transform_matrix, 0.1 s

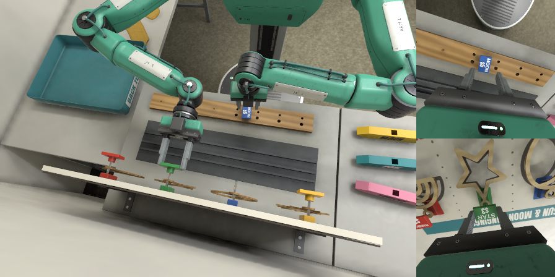R 730 -176 266, 100 1 1, -1 100 0, 51. L 452 -21 94, 0 0 -100, -11 99 0, 50. Base. Camera 822 23 837, -29 -20 -94, -21 97 -14
right matrix: 0.011 -0.007 1.000 0.730 -0.003 1.000 0.007 -0.176 -1.000 -0.003 0.011 0.266; gripper: 0.051
left matrix: -0.994 -0.109 0.001 0.452 -0.109 0.994 -0.003 -0.021 0.000 -0.003 -1.000 0.094; gripper: 0.050
base: 0.000 0.000 0.000

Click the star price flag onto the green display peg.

right matrix: 0.011 -0.006 1.000 0.737 -0.003 1.000 0.006 -0.176 -1.000 -0.003 0.011 0.266; gripper: 0.041
left matrix: -0.994 -0.109 0.001 0.452 -0.109 0.994 -0.003 -0.021 0.000 -0.003 -1.000 0.095
